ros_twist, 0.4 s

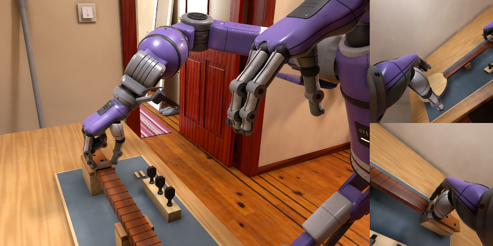R 647 -152 107, 2 -1 -100, 99 10 2, 18, tips 15 25 124, 16 71 126, 6 45 63, -10 43 56. L 478 214 324, 0 0 -100, -100 0 0, 96, tips 15 12 123, 21 -106 124, 4 -106 125, -13 -107 122. Base. Camera 719 516 452, -34 -87 -36, -93 36 1

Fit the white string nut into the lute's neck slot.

right_twist: {linear: {x: 0.001, y: -0.001, z: -0.020}, angular: {x: 0.00, y: 0.00, z: 0.00}}
right_gripper: {position: 0.003}
right_thumb: {thumb_x: 0.000, thumb_y: 0.000, thumb_z: 0.000}
right_index: {index_x: 0.000, index_y: 0.000, index_z: 0.000}
right_middle: {middle_x: 0.000, middle_y: 0.000, middle_z: 0.000}
right_ring: {ring_x: 0.000, ring_y: 0.000, ring_z: 0.000}
left_twist: {linear: {x: 0.000, y: 0.000, z: 0.000}, angular: {x: 0.00, y: 0.00, z: 0.00}}
left_gripper: {position: 0.096}
left_thumb: {thumb_x: 0.000, thumb_y: 0.000, thumb_z: 0.000}
left_index: {index_x: 0.000, index_y: 0.000, index_z: 0.000}
left_middle: {middle_x: 0.000, middle_y: 0.000, middle_z: 0.000}
left_ring: {ring_x: 0.000, ring_y: 0.000, ring_z: 0.000}
cmd_vel: {linear: {x: 0.000, y: 0.000}, angular: {z: 0.000}}
